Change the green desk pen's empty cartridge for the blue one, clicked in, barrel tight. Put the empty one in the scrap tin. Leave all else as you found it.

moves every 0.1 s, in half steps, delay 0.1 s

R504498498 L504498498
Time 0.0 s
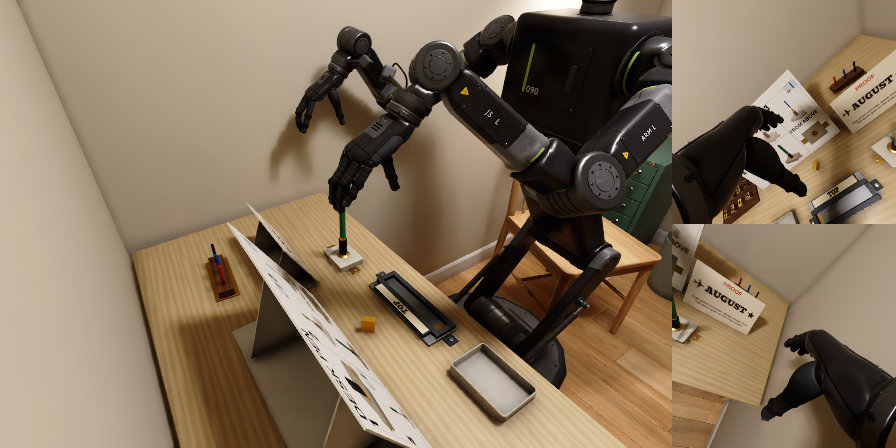C535 R488591502500600500409500458096t515488623i521606624m504606625r487607622l472604602e551596551 L511582392500600500591500542096t515512623i521394624m504394625r487393622l472396602e597576384

hold
Li501500500r500511501l500502501
R502496499 Li502500500m501500500r500542494l502524507
Lm502500500r502564467l506554496
Lr503552448l507561468
Li501500500r502524456l504538454
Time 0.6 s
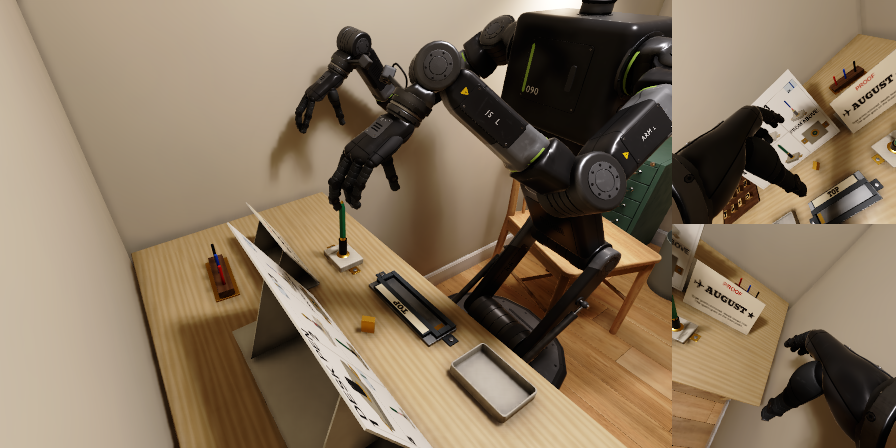C535 R488591502500600500409500458096t515488623i521606624m504606625r487607622l472604602e551596551 L511582392500600500591500542096t515512623i523395624m505394625r488437614l474422609e597576384

Ll502512463
Lr500500495l500500483
Lr500499495l501500494
Rm500498500 Lr500499496
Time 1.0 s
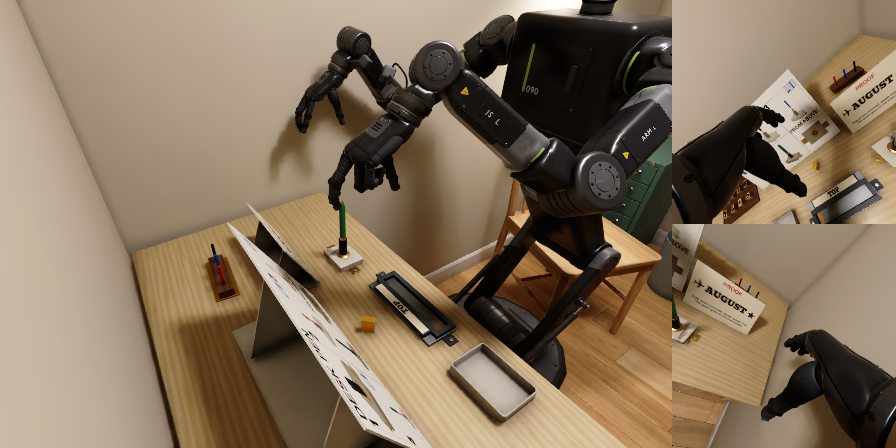C535 R488591502500600500409500458096t515488623i521606624m504606625r487607622l472604602e551596551 L511582392500600500591500542096t515512623i524395624m506394625r490461570l479461562e597576384

Ri498500500m500481499r500489501l500498501
Ri496500500m500456485r500458494l502476507
Ri495500500m502445462r502436467l506446496
Rm502458456r503449447l507439468
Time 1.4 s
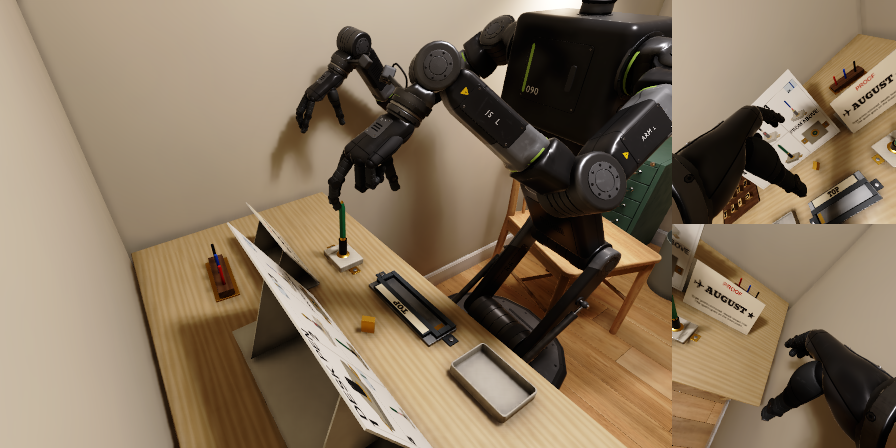C535 R488591502500600500409500458092t515488623i519606624m504585623r487591622l472598605e551596551 L511582392500600500591500542096t515512623i524395624m506394625r490460567l479461559e597576384

Ri498500500m502482468r502476456l505460455
Rl501489465
Rm500499494l500501483
Rm500500496r500500498l500501494
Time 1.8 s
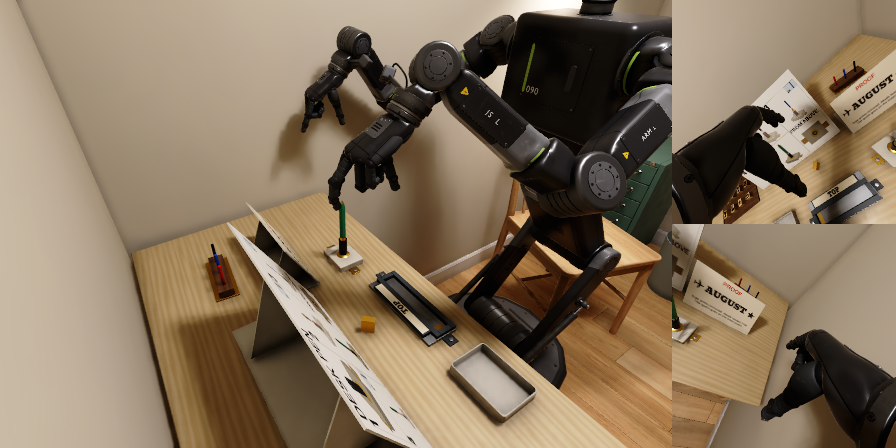C535 R488591502500600500409500458071t515488623i516605624m506544579r490539571l478538566e551596551 L511582392500600500591500542096t515512623i524395624m506394625r490460567l479461559e597576384

Rr500501496l501500497 B505502500
B516506500
Rr500500498 B530510500
Rr500500499 B540514500
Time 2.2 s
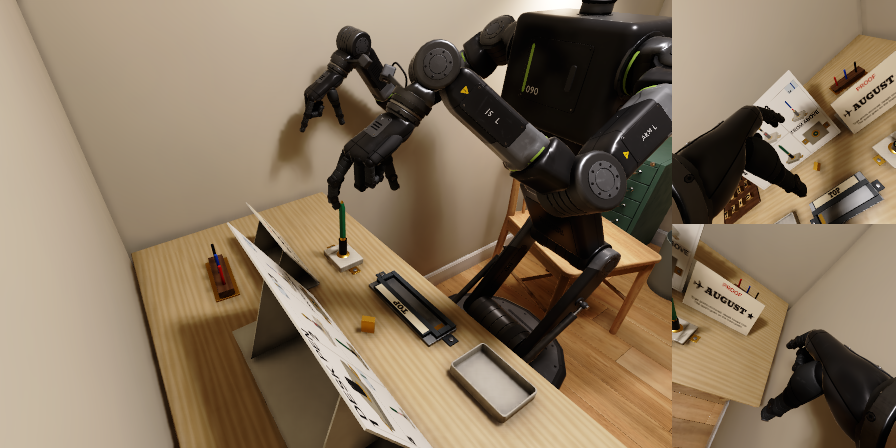C535 R487590502500600500409500458072t515488623i516605624m506544575r490540567l479539560e549596549 L510581391500600500591500542096t515512623i524395624m506394625r490460567l479461559e595576382

B544515500
L496502495 B540514500
B529510500
R512494510 B514505499
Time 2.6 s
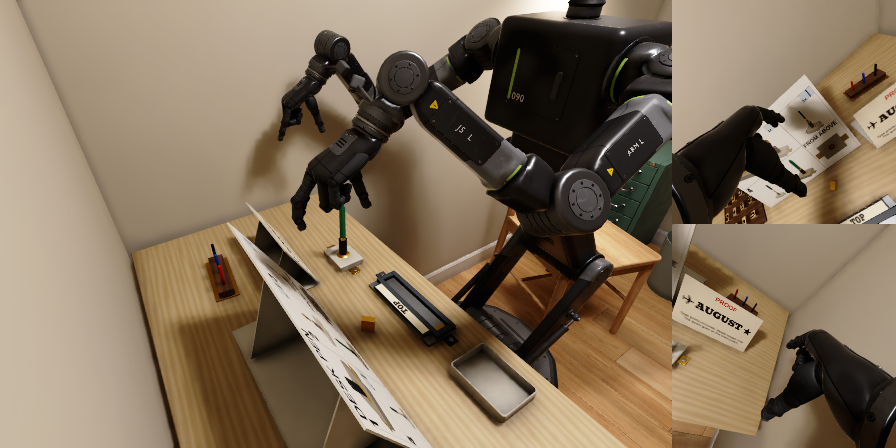C535 R472591487501600500409501458072t515488623i516605624m506544575r490540566l479539560e536596537 L495583377501600500591499542096t515512623i524395624m506394625r490460567l479461559e582576369

B509504490
B516507473
B528512456
B537515446
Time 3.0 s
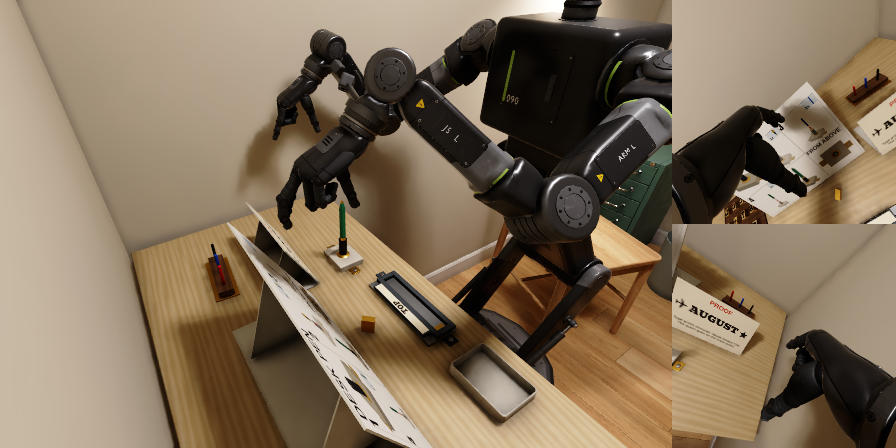C535 R471590490499600500408499461072t515488623i516605624m506544575r490540566l479539560e534596535 L491580379499600500592501539096t515512623i524395624m506394625r490460567l479461559e575576366

B537516447
B530513457
B517507475
hold
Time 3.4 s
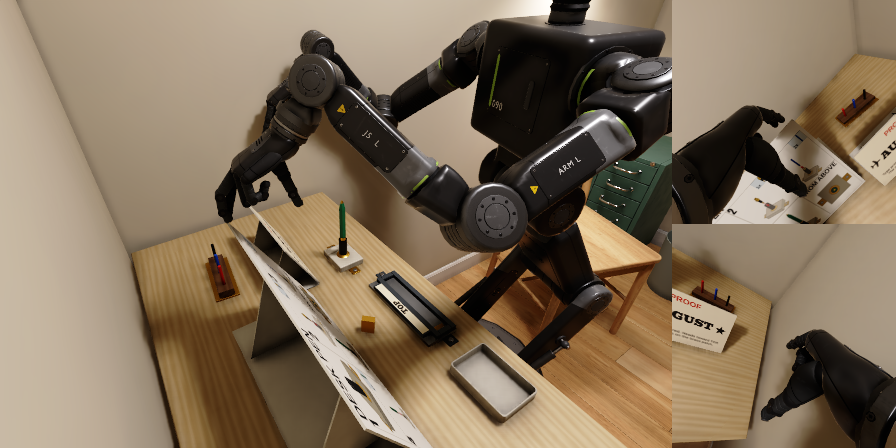C535 R462592497501600500403501475072t515488623i516605624m506544575r490540566l479539560e534596535 L465583384501600501597499525096t515512623i524395624m506394625r490460567l479461559e550576363

hold
hold
hold
hold
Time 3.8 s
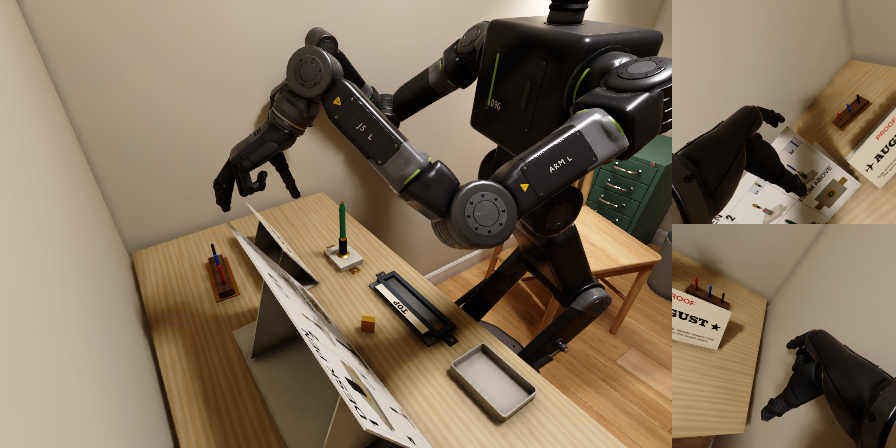C535 R465590501500600500403500477072t515488623i516605624m506544575r490540566l479539560e534596536 L466581389500600500597500523096t515512623i524395624m506394625r490460567l479461559e548576363

hold
hold
hold
hold
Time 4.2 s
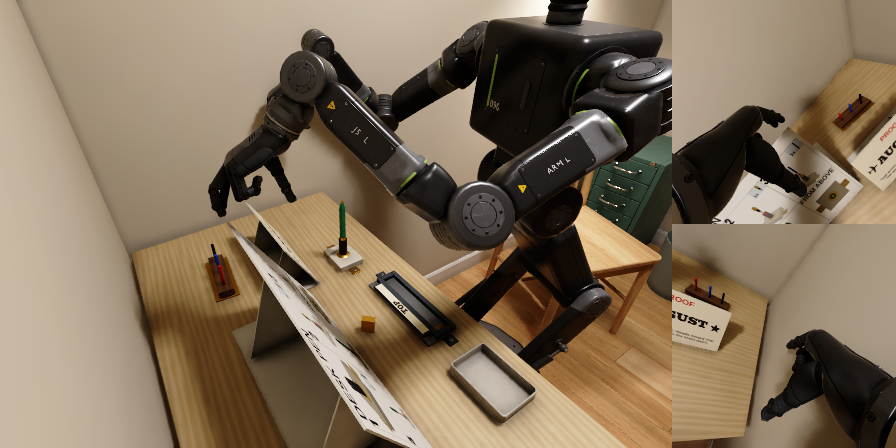C535 R463591500501600500403501476072t515488623i516605624m506544575r490540566l479539560e534596536 L464582387501600500597499524096t515512623i524395624m506394625r490460567l479461559e547576363

hold
hold
L501498497e501488488
L502496499e505472469
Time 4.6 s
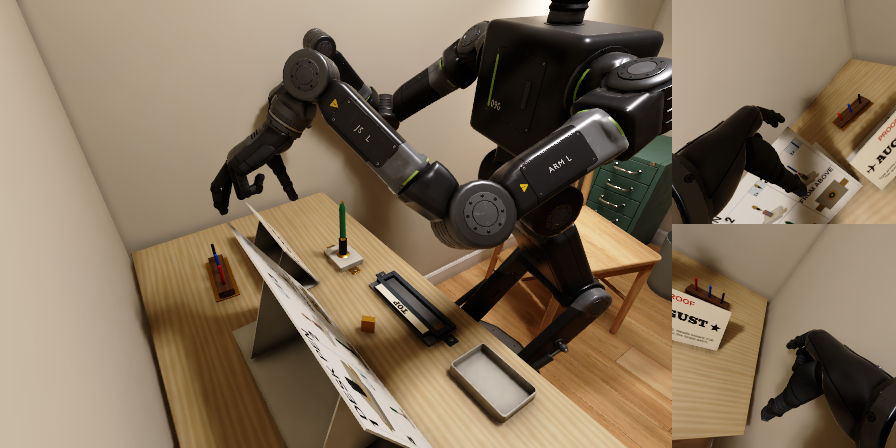C535 R463591500500600500403500477072t515488623i516605624m506544575r490540566l479539560e534596536 L465582388500600500597500523096t515512623i524395624m506394625r490460567l479461559e548576363

Le507456454
Le507448454
Le508444456
Le508442461
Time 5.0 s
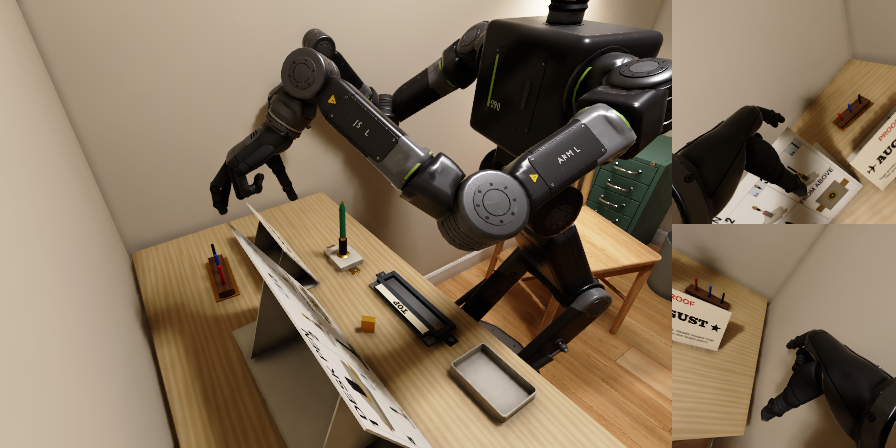C535 R463591500500600500403500476072t515488623i516605624m506544575r490540566l479539560e534596536 L465582388500600500597500524096t515512623i524395624m506394625r490460567l479461559e548569356

Le508440465
Le507440472
Le509436473
Le509436478
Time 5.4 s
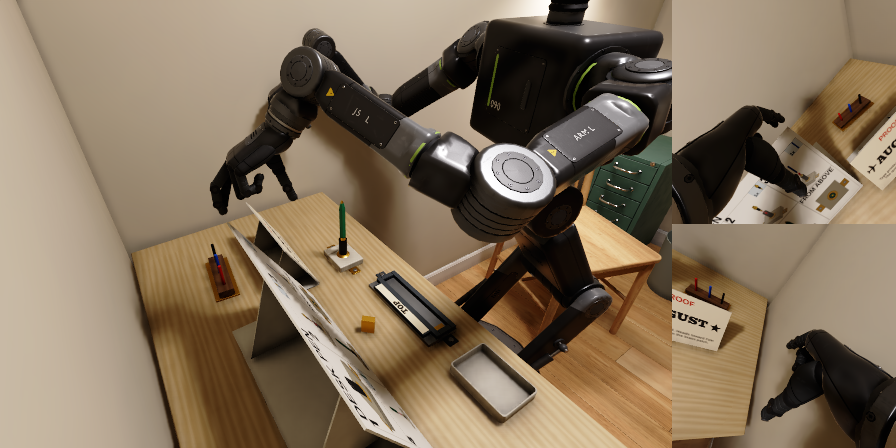C535 R463591500500600500403500476072t515488623i516605624m506544575r490540566l479539560e534596536 L465582388501600500597500524096t515512623i524395624m506394625r490460567l479461559e550557349

hold
hold
hold
hold
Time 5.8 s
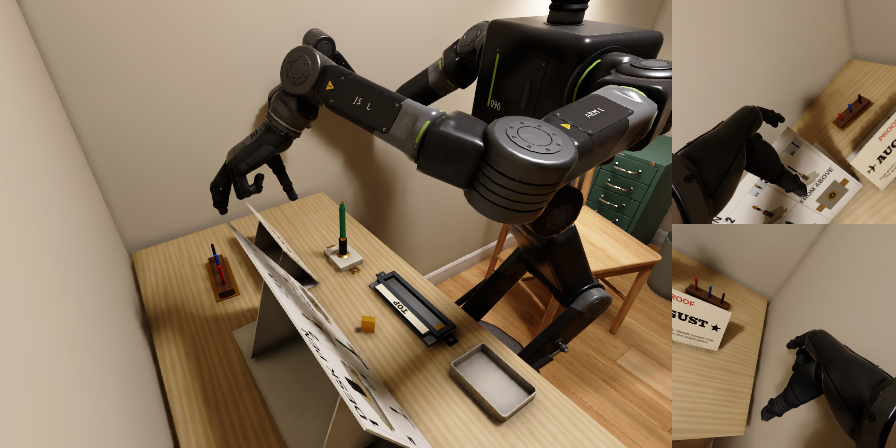C535 R463591500500600500403500476072t515488623i516605624m506544575r490540566l479539560e534596536 L465582388500600500597500524096t515512623i524395624m506394625r490460567l479461559e551549346

Rt500505501i500496501 L517508521500512500500t500495501i500508501m500505500e503502496
Rt500510501i500490501 L534518542500524500500t500490501i500514501m500511500e510508488
Rt500512501i500489501 L546526558500534500500t500489501i500514501m500512500
Rt500513500i500487500 L548526561500536500500t500487500i500511500m500512500
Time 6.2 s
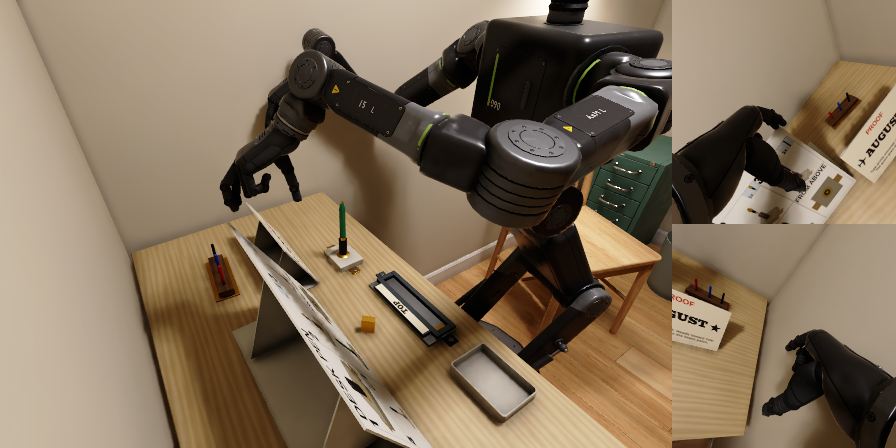C535 R463591500500600500403500476061t515495624i516598625m506544575r490540566l479539560e534596536 L468584393500600500599500514086t515505624i524406626m506401625r490460567l479461559e552549345

Rt500512500i500487500 L549528565500538500500t500488500i500511500m500512500
Rt500513500i500487500 L549530565500540500500t500488500i500511500m500512500
Rt500514500i500487500 L550530567502540499500t500487500i500511500m500512500
Rt500512500i500488500 L550530567502540499500t500488500i500512500m500512500
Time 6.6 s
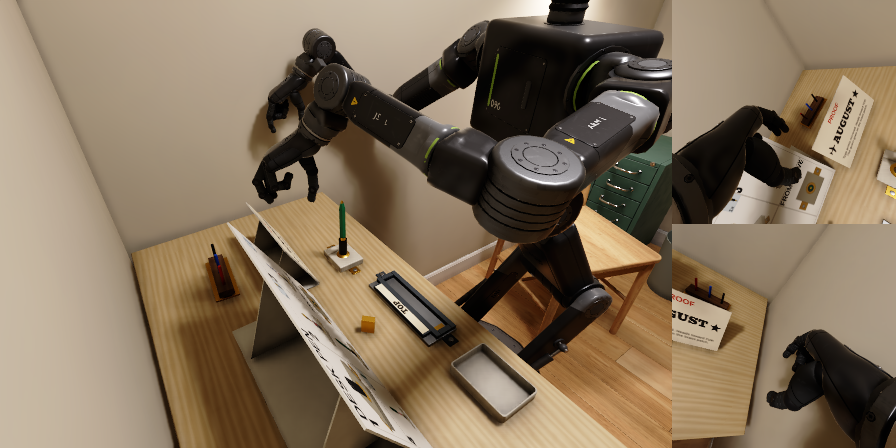C535 R463591500500600500403500476037t515510624i516582625m506544575r490540566l479539560e534596536 L478590405500600499599500488058t515490624i524419626m506416625r490460567l479461559e553554343

Rt500510500i500488500 L549528565503538501500t500490500i500507500m500512500
Rt500509500i500490500 L549530565500538500500t500491500i500506500m500505500
Rt500508500i499496500 L549528565500538500500t500498500i500503500m500505500e495514509
Rt500503500i499496500 L550530567500540500500t500497500e495514509
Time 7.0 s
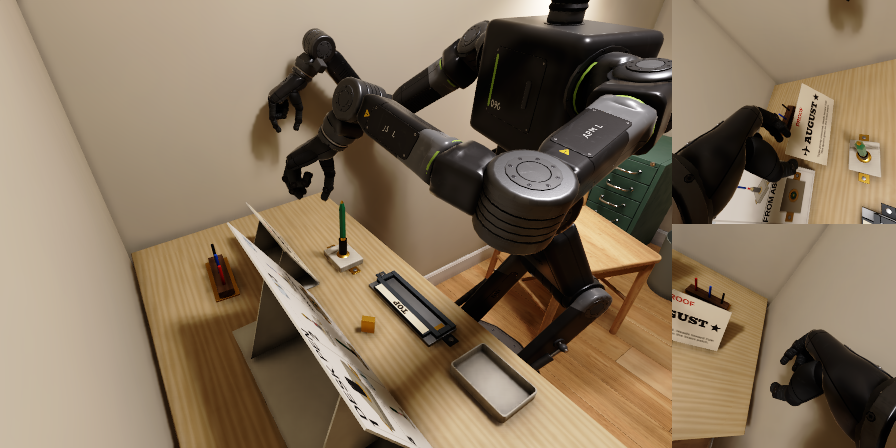C535 R463591500500600500403500476018t515523624i516568625m506544575r490540566l479539560e534596536 L487596418500600500593500463034t515478624i524429626m506428625r490460567l479461559e554558344

Rt500503500 L549528565502538499500i500502500e494516512
Rt500504499i501494499m500500499r500500499l500500499 L549528565502538499500t501490498i500506498m500505498r500500498l500499499e491520518
Rt500501500i500499500m500499500 L548526561500536500500t500499500i500501500m500501500r500500499l500499500e491518518
Rt500505499i501494499m500500499 L541524553500538500500t499500500i500499500l500500501e492516515
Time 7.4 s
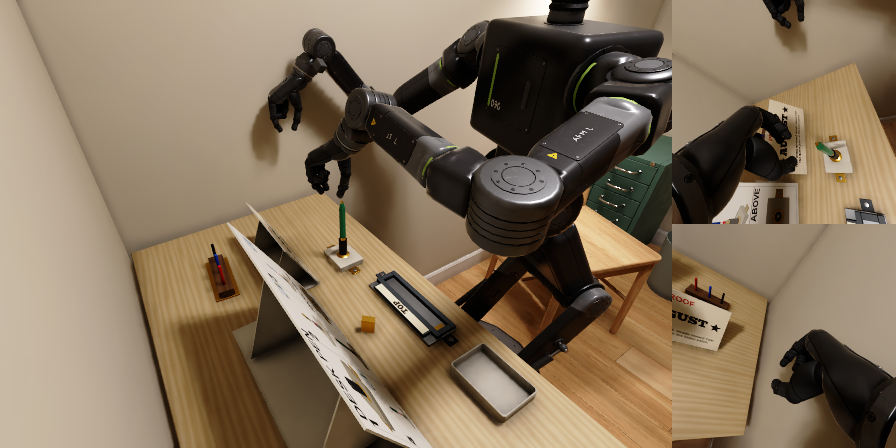C535 R463591500500600500403500476011t515528624i516564625m506544574r490540566l479539560e534596536 L496602431500600500580500440024t516473624i524434625m506433624r490460566l479461559e552561347

Rt499500500i499502500m500500501 L527514533500556500500t499503501r500500501e493496508
L513506514502578499500e495488503
Rt500498501m500500501 L502498499502592499500e490492512
L500496496503598501500
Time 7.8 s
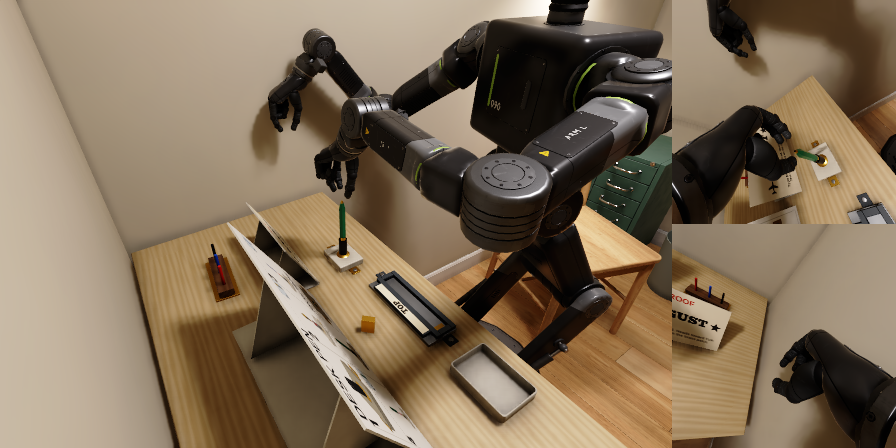C535 R463591500500600500403500476010t515529624i515565625m506544575r490540566l479539559e534596536 L501605437501600499549499413028t515475624i524432625m506432625r490460566l479461560e551561349

L501498497501602502500
L502498499500606500500
L503498501500608500500
L503496501500610500500e454482589
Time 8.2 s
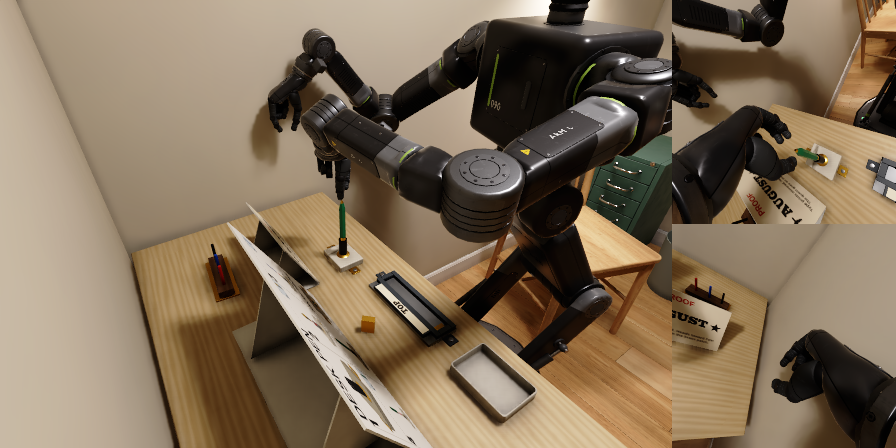C535 R463591500500600500403500476012t515528625i515565625m506544575r490540566l479539559e534596536 L500605437500600500483500401028t515475624i524432625m506432625r490460566l479461560e546563356

L502498499500610500500
L501496497500610500500
L504498498500610500500e467464610
L504498498498610501500e473442609
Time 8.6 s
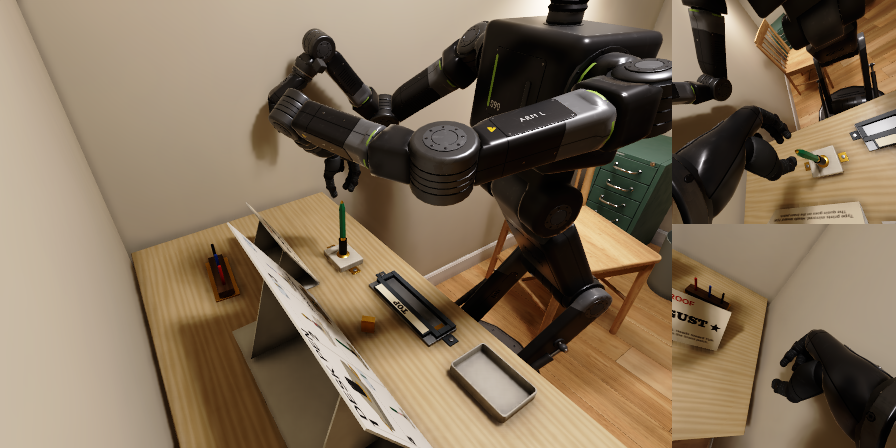C535 R463591500500600500403500477012t515528625i515565625m506544575r490540566l479539559e534596536 L500605437501600501421501439028t515475624i524432625m506432625r490460566l479461560e538560374

L503510496498596501500
L500534496498572501500e494486574
L499558494498550501500e500516555
L499566494499538503500e501522544
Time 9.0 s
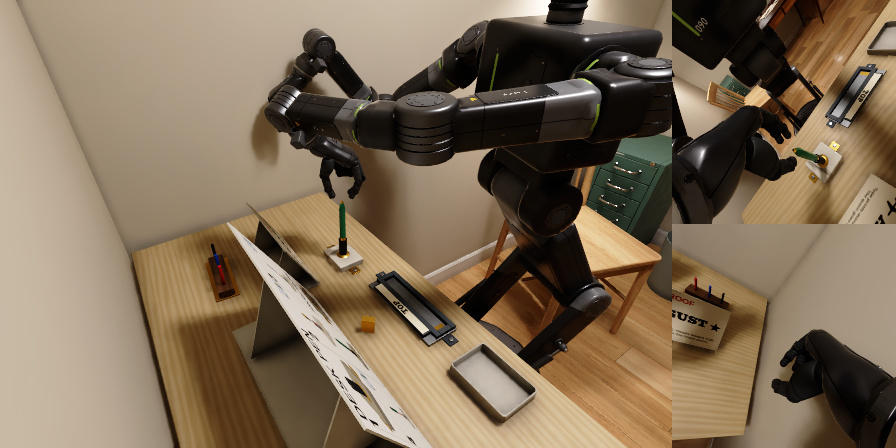C535 R463591500500600500403500476012t515528625i515565625m506544575r490540566l479539559e534596536 L500609437501600501400501492028t515475624i524432625m506432625r490460566l479461560e535553392

L503558496498526501500t500494500i500505500m500505500
L504546498
L504528498498504501500t500494500i500505500m500505500
Lt500495500i500505500m500505500
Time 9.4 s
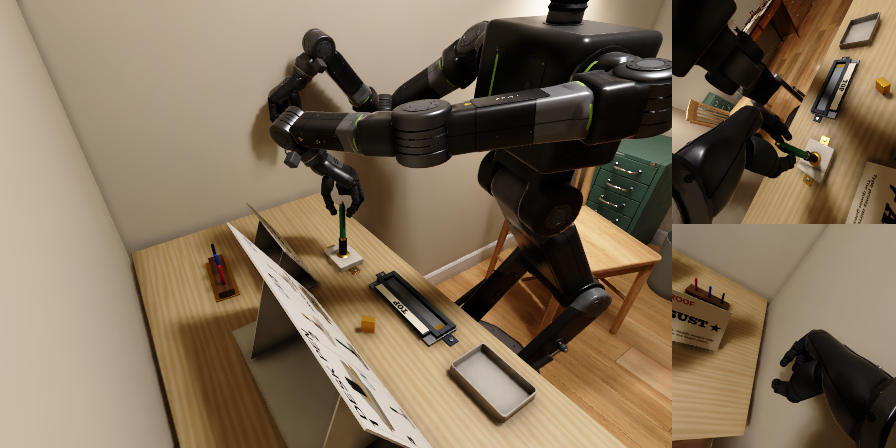C535 R463591500500600500403500476012t515528625i515565625m506544575r490540566l479539559e534596536 L500620437501600500400501507019t515470625i524436625m506436625r490460566l479461560e535558399

Lt500495500i500505500m500505500
L502498499t500495500i500505500m500505500
Lt500495500i500505500m500505500
Lt500500499i500505500m501500500
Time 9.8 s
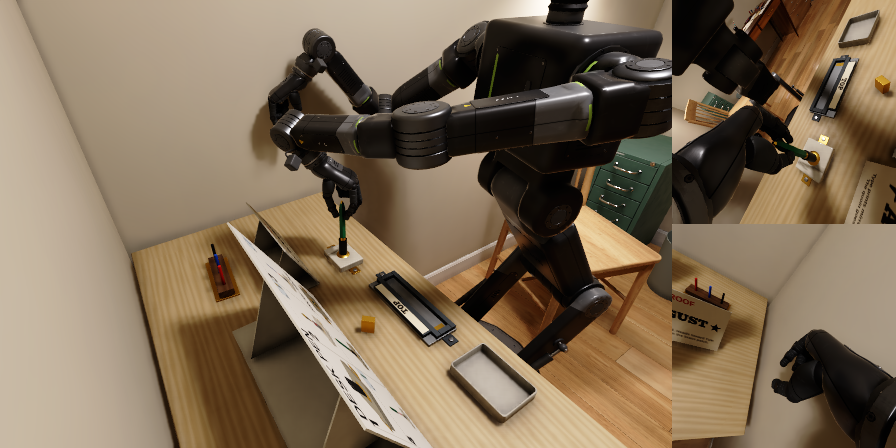C535 R463591500500600500403500476012t515528625i515565625m506544575r490540566l479539559e534596536 L500621437500600500400500508010t515466625i524441626m506440626r490460566l479461560e535559399

Lt500498499i500501500m500502499
Lt501489496i499504498m500506497r500500498l500500499
R504496498 Lt502481494i498507497m499510496r500500497l501500497
R505494496
Lt501484495r500500497l501499497
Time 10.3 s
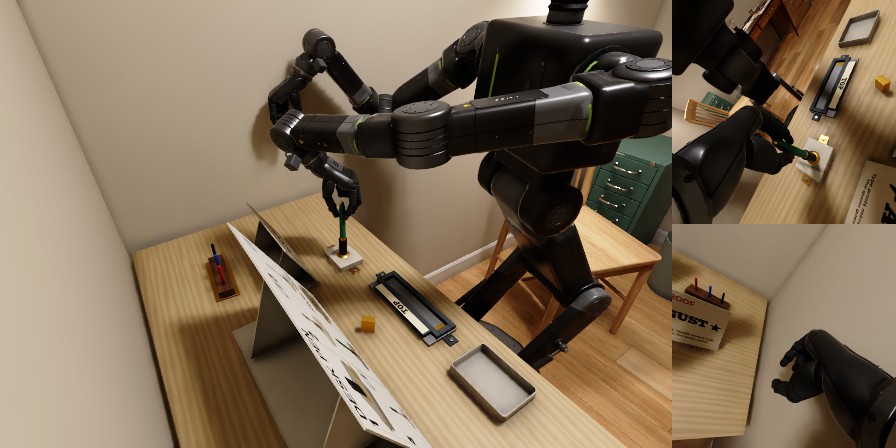C535 R463591500500600500403500476012t515528625i515565625m506544575r490540566l479539559e534596536 L500621437500600499400500508006t515463624i524443625m506442626r490460564l479461558e535559399

Li498508497r500500497l501500497
hold
Lr500500497l500500498
L504498498501492502500
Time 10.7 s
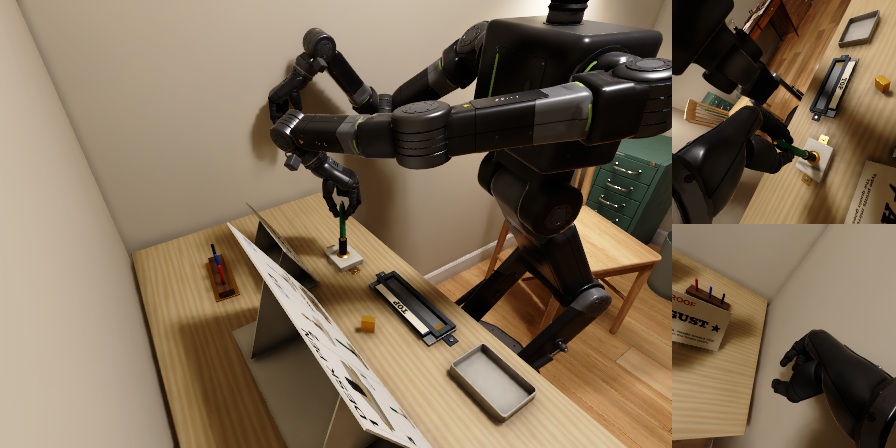C535 R463590500500600500403500476012t515528625i515565625m506544575r490540566l479539559e534596536 L500621437500600499400500508006t515463624i523443625m505442626r490460561l479461555e535559399

L504498498501454502500r500499497l500500498
L505498497501410502500e503512419
L505498496502382499500r500499498l500499498
L505498497502378499500t503484494m500509495r500499498
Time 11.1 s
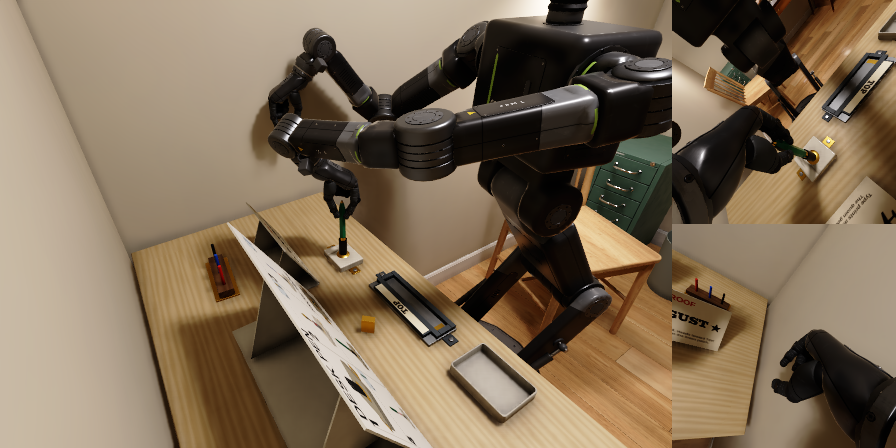C535 R463590500500600500403500476012t515528625i515565625m506544575r490540566l479539559e534596536 L500621437499600499405499470005t513463624i523444625m506441626r490459558l479461553e536560392

L504498498502376499500t506481493m500512494e535514370
L503498501501374502500t508479492i499506497m500514493r500499499l500499499
L503496501501376502500t510479492i499507497r499499499
R503498501 L503496501503380501500l500499499e545486400
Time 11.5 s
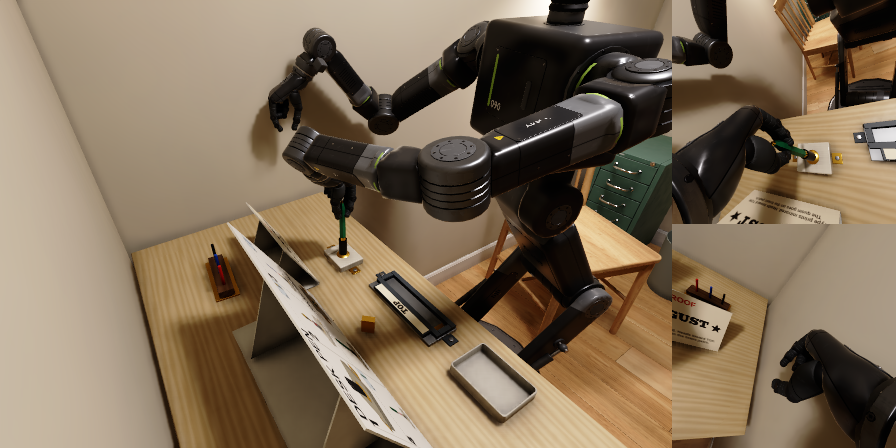C535 R464590500500600500403500476012t515528625i515565625m506544575r490540566l479539559e534596536 L501621437500600499457499410004t510462624i524447624m507440626r490458557l478459551e541562367

L501496502503394501500t511479492i498505498m499515493r500499499e533464426
L500496500503410501500t509480493i498505498m499513494
L503498501503420501500t507478491i497508497m499514493r500499500e510450471
L503498501503426501500e502442486
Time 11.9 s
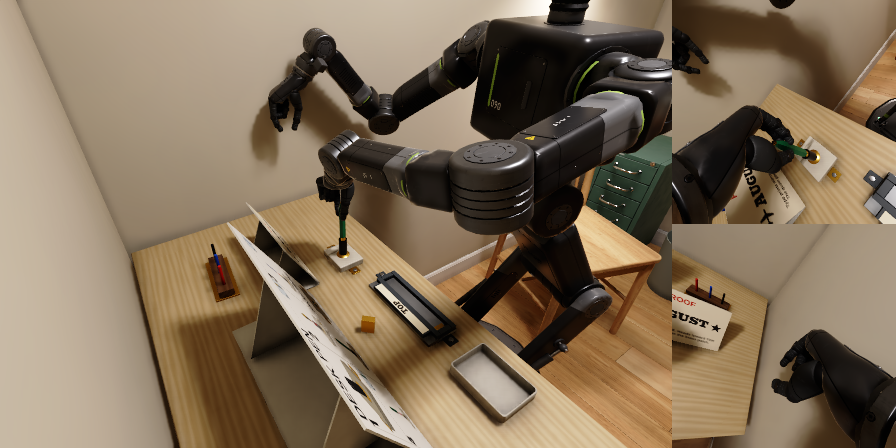C535 R464590500500600500403500476012t515528625i515565625m506544575r490540566l479539559e534596536 L501621437500600499523499403005t515463624i524444625m507441626r490457556l478458551e548557352

L503498501502430499500t504478491i497510496
L503498501502434499500
L503498501500432500500
L503498501500422500500
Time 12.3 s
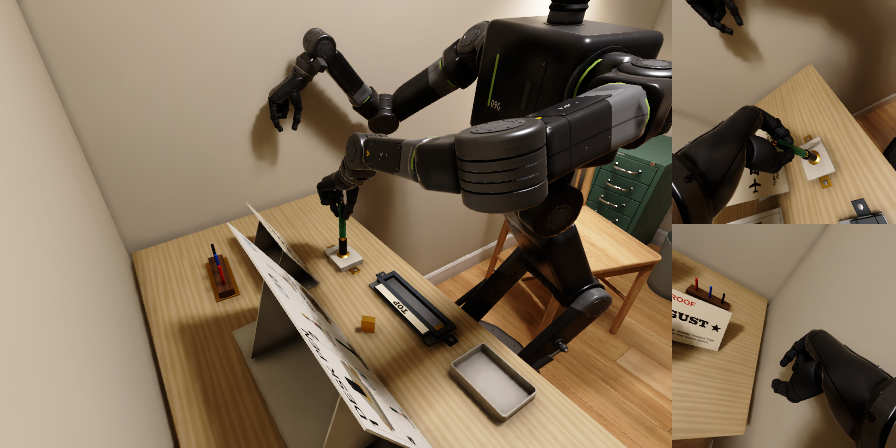C535 R463590500500600500403500476012t515528625i515565625m506544575r490540566l479539559e534596536 L501621437500600500564500423005t515463624i524444625m507441626r490457556l478458551e548549350

L501498502500408500500e489540523
L501498502500396500500
L501498502500386500500e468538567
L500498500500378500500
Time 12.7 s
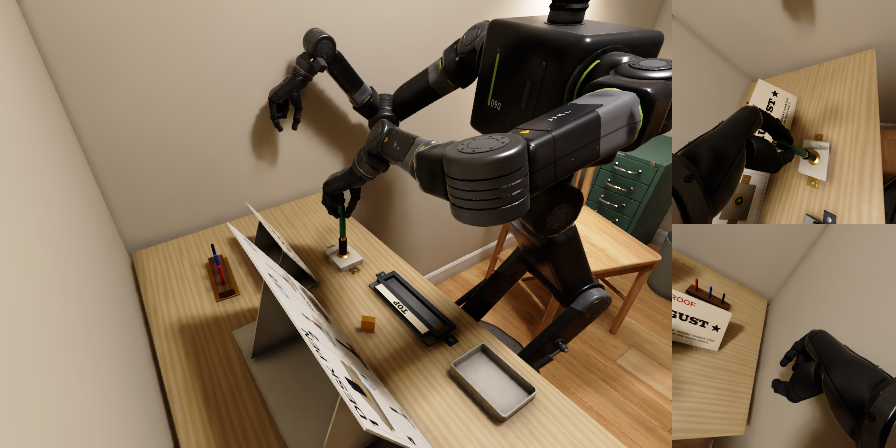C535 R464590500500600500403500476012t515528625i515565625m506544575r490540566l479539559e534596536 L501621437500600500597500475006t515463624i524444625m507441626r490457556l478458551e546556354

L498498501498376501500e462536601
L500498500498374501500
L500498500497376499500e473522609
L499498498499374498500e476504607
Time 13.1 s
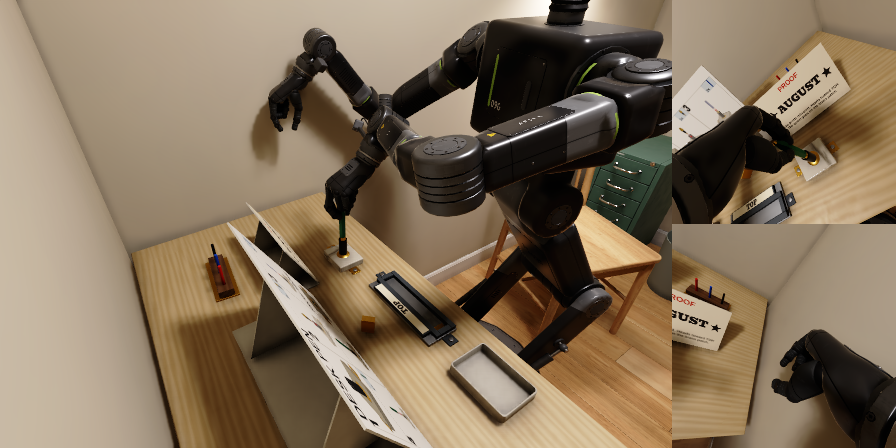C535 R464590500500600500403500476012t515528625i515565625m506544575r490540566l479539559e534596536 L501621438499600501585500553005t516463624i523444625m507441625r490457556l478458551e540563371

L501498497499374498500e481492603
L501498497499394498500t502488496i499505499m499508497e487486579
L503498496499438498500t500499500i500501500m500501500
L503498496t500501500i500499500m500499500
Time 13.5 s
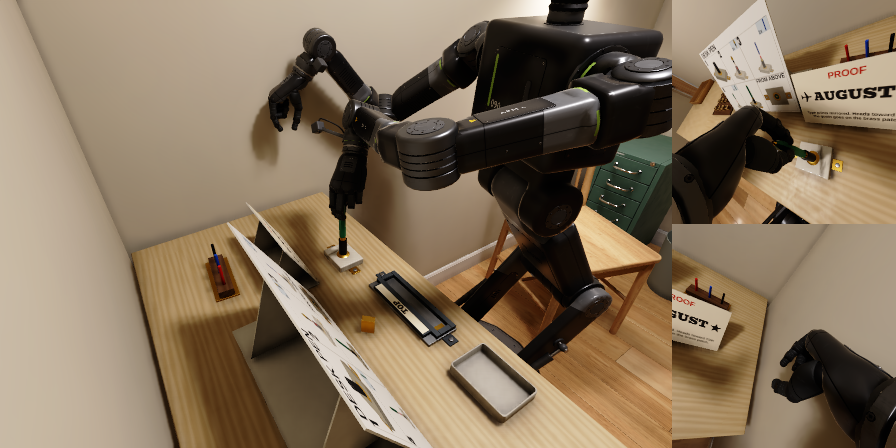C535 R463590500500600500403500477012t515528625i515565625m506544575r490540566l479539559e534596536 L500621438499600500526500597006t516463624i523444625m507441626r490457556l478458551e536563389

Lt500501500i500498500m500498500
L504498498499522498500t501501500i500497500
L504498498499564498500t501502500i500497500m500497500
L504498498500602500500t500505499i500494500m500495499r500501502l500501501
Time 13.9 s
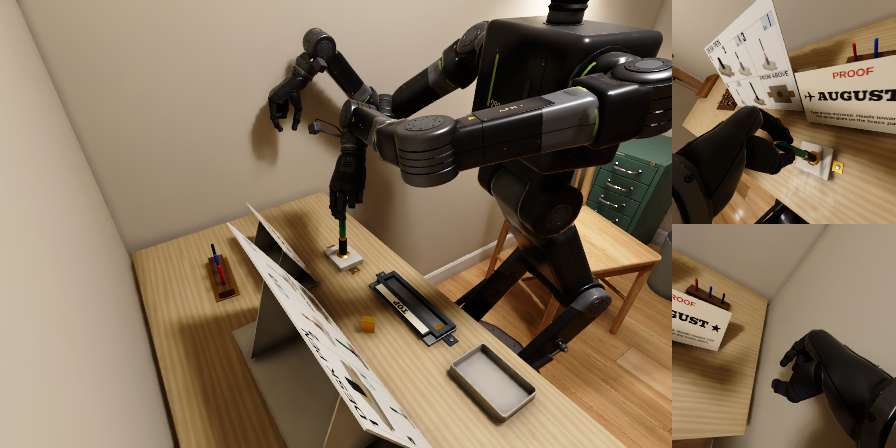C535 R463590500500600500403500476012t515528625i515565625m506544575r490540566l479539559e534596536 L500621438500600500530500595011t516466625i524442625m507439626r490457556l478458551e536562391

L505498497500622500500i500496500m500497499r500500504l501502505
L505498497500624500500t499503500m500499500r500501504l500501504
L505498497500624500500i500499500r500502506l501502504
L504498498500622500500r500502505l501501505
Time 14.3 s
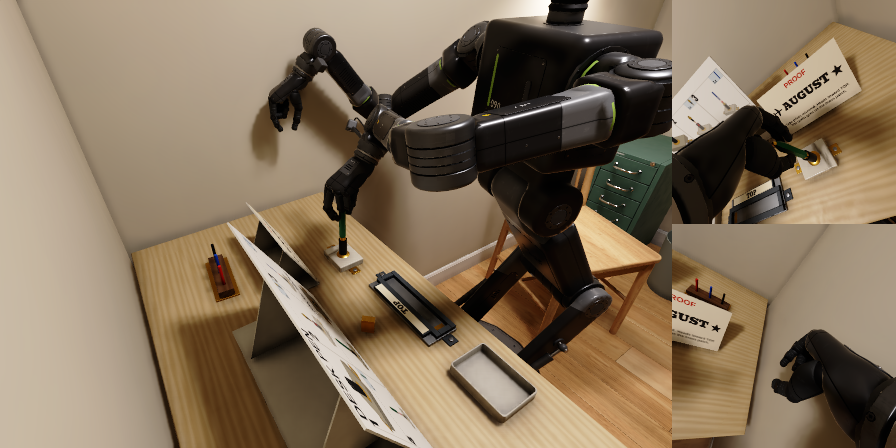C535 R464590500500600500403500476012t515528625i515565625m506544575r490540566l479539559e534596536 L501621437500600500589500546019t515471624i524437625m507435625r490458560l478460555e538556375

L504496498502624499500t500499500r500500503e537466402
L503498496502620499500r500500502
L503496496502614499500r500500502e530458439
L501496497502606499500
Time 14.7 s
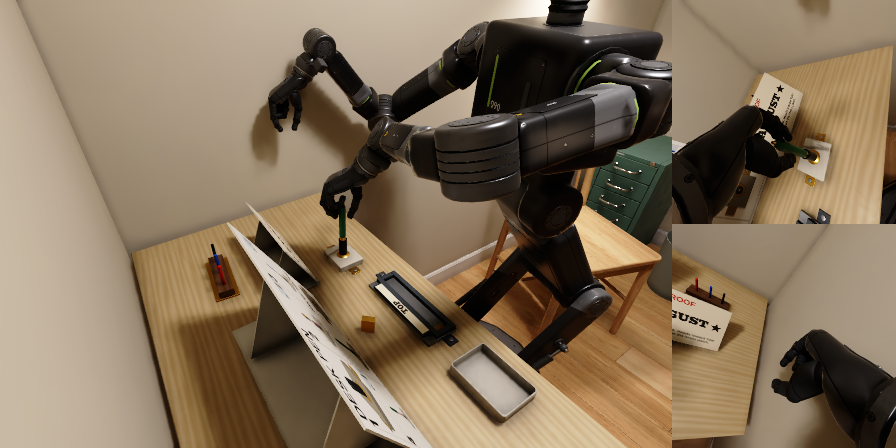C535 R463591500500600500403500476012t515528625i515565625m506544575r490540566l479539559e534596536 L501621437501600499594499466019t515470625i524437625m507436626r490459565l479461559e544550357

L499496498503586501500m499500500e510450484
L499496498503568501500
L499496498503556501500
L498498496502552499500
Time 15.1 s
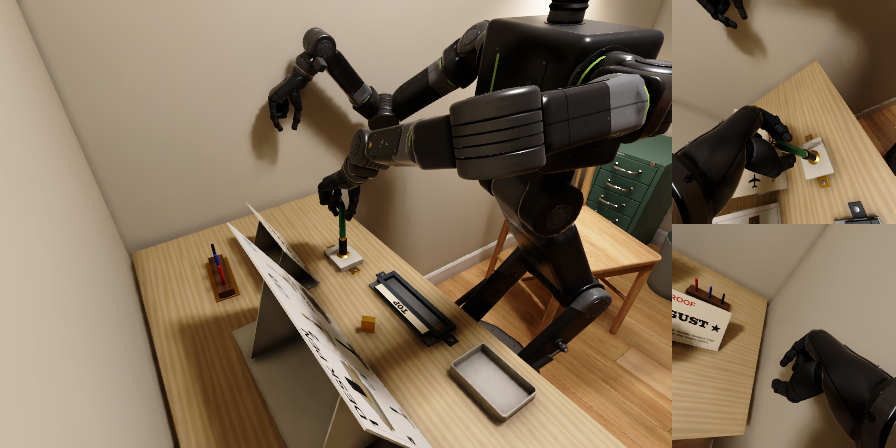C535 R463590500500600500403500477012t515528625i515565625m506544575r490540566l479539559e534596536 L501621437500600499562499422019t515470624i524437625m506436626r490459566l479461559e546541353

L496496497500556500500e503548492
L499498498500562500500e508590485
L504500498502568499500e508606494
L503498496502572499500e503594514
